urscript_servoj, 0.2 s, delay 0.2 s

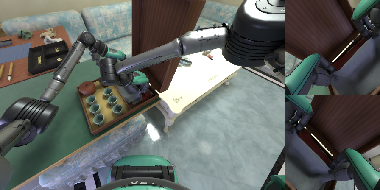R joints 115 3 -112 97 -108 99 -43, 482 21 840, 5 -7 -100, 72 -69 9, 0, tips 14 39 125, 22 52 126, 4 53 126, -12 47 122, -28 49 110. L joints 62 26 -32 74 74 -78 -46, 629 117 842, 6 -10 -99, -35 93 -12, 0, tips 15 -38 126, 22 -51 126, 4 -53 127, -13 -47 122, -28 -49 109. Torso joints 179. Base. Head 0 42. Camera 171 0 1213, 59 0 -81, 0 -100 0
servoj([2.0073, 0.0502, -1.9539, 1.7015, -1.8765, 1.7279, -0.7460]) # right
rq_move(255) # right
set_thumb([0.014, 0.039, 0.125]) # right
set_index([0.022, 0.052, 0.126]) # right
set_middle([0.004, 0.053, 0.126]) # right
set_ring([-0.012, 0.047, 0.122]) # right
set_little([-0.028, 0.049, 0.110]) # right
servoj([1.0856, 0.4579, -0.5647, 1.2991, 1.3002, -1.3566, -0.8086]) # left
rq_move(255) # left
set_thumb([0.015, -0.038, 0.126]) # left
set_index([0.022, -0.051, 0.126]) # left
set_middle([0.004, -0.053, 0.127]) # left
set_ring([-0.013, -0.047, 0.122]) # left
set_little([-0.028, -0.049, 0.109]) # left
set_torso([0.179])
set_base([0.000, 0.000, 0.0000])
set_head([-0.0007, 0.7339])

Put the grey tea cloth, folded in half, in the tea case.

servoj([1.9998, 0.0541, -1.9792, 1.6982, -1.8964, 1.7205, -0.7478]) # right
rq_move(254) # right
set_thumb([0.016, 0.061, 0.118]) # right
set_index([0.020, 0.039, 0.121]) # right
set_middle([0.005, 0.046, 0.123]) # right
servoj([1.0739, 0.4401, -0.5642, 1.2800, 1.2970, -1.3211, -0.8334]) # left
set_thumb([0.017, -0.060, 0.117]) # left
set_index([0.020, -0.039, 0.121]) # left
set_middle([0.004, -0.045, 0.123]) # left
set_ring([-0.013, -0.048, 0.122]) # left
set_little([-0.028, -0.050, 0.109]) # left
set_base([0.000, 0.000, -0.0005])
set_head([0.0009, 0.7337])
